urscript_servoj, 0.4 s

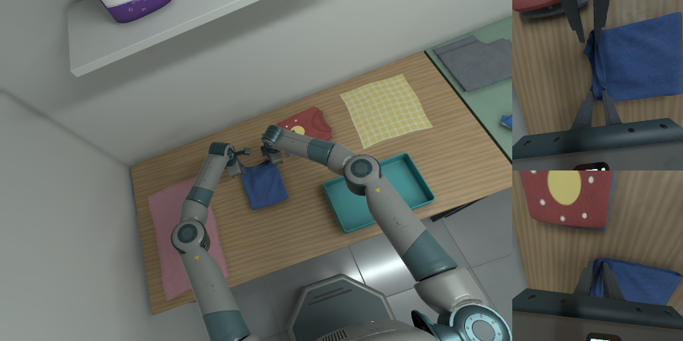R joints 82 0 -98 42 -90 66 -47, 808 29 47, 16 14 -98, -99 3 -16, 22. L joints 85 18 -103 50 98 -68 -59, 811 166 47, 9 -10 -99, -100 0 -10, 22. Torso joints 718. Base. Camera 261 29 1207, 41 6 -91, -30 -93 -20
servoj([1.4327, -0.0041, -1.7134, 0.7260, -1.5700, 1.1538, -0.8144]) # right
rq_move(212) # right
servoj([1.4818, 0.3054, -1.8026, 0.8682, 1.7102, -1.1789, -1.0295]) # left
rq_move(211) # left
set_torso([0.718])
set_base([0.000, 0.000, 0.0000])

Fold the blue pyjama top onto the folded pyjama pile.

servoj([1.5199, 0.1281, -1.7179, 1.0041, -1.5787, 1.1991, -0.6969]) # right
rq_move(204) # right
servoj([1.5820, 0.3874, -1.8390, 1.1299, 1.6463, -1.1701, -0.8379]) # left
rq_move(204) # left
set_base([0.000, 0.000, -0.0001])
